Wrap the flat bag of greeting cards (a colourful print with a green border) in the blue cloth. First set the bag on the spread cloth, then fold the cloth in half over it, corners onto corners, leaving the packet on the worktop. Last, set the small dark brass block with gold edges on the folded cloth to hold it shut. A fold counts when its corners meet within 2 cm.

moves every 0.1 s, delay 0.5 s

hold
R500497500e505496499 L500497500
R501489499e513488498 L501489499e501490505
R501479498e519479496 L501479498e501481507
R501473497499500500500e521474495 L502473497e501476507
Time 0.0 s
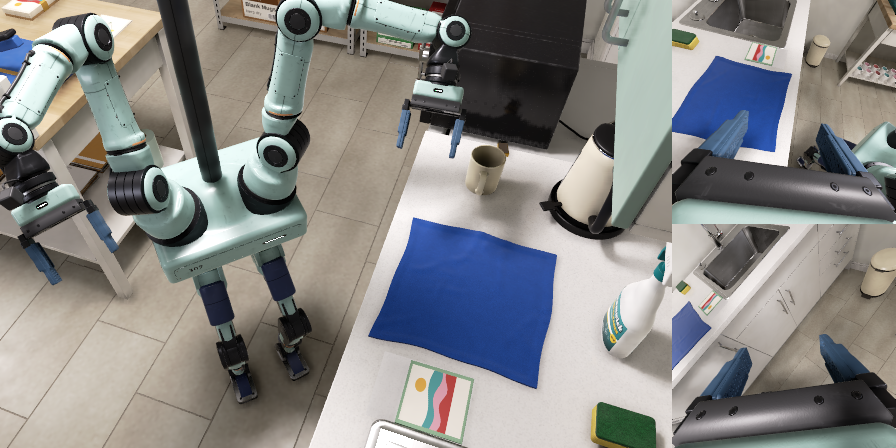C551 R395688384547568444415519452094e377649492 L544689453478566428404500529094e483643506

R501473498e521474495 L501473498500500500500e501474505
R500479500e520476495 L500479500e501475503
R499489502501500500500e517484496 L499488502e500483503
R499497502e511492497 L499497503
hold
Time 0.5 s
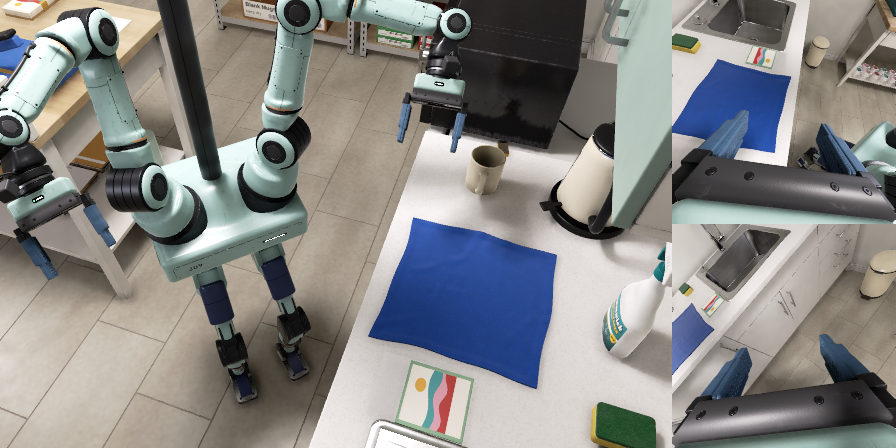C551 R395682384547568443414519452094e382643491 L544682452478565428404500529094e484638508

hold
hold
hold
hold
L501500498
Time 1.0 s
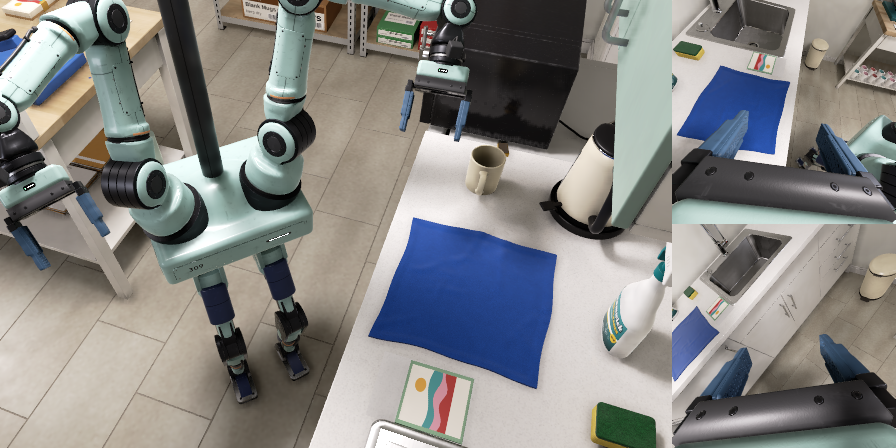C551 R395677384547568444415519452094e389636489 L544677452478566428404500529094e484631509

L503503498501500500500
L508507493
L514513486503501499500e518502496
L520519479504503498500e525504493
L524524472505503497500e531505488
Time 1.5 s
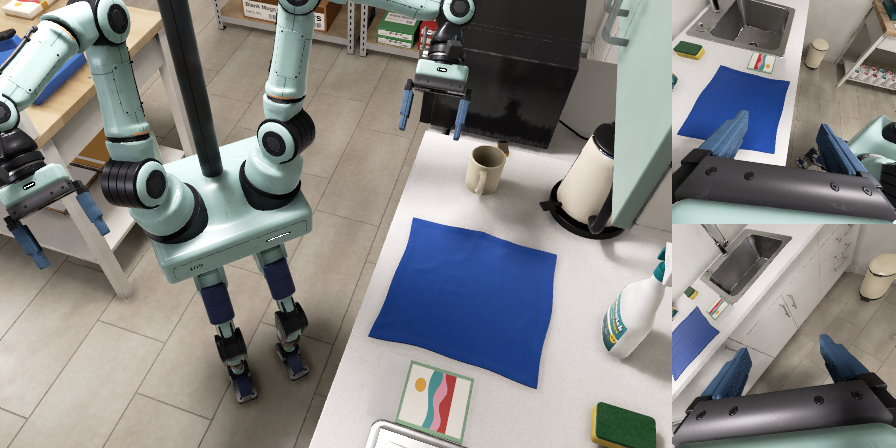C551 R395676384547568444415519452094e389636489 L544677452478566428404500529094e484631509

L527530465506504496500e535507480
L527535457507505494500e537509473
L526540447508506492500
L523544438508507490500
L518545431509509487500e531515451
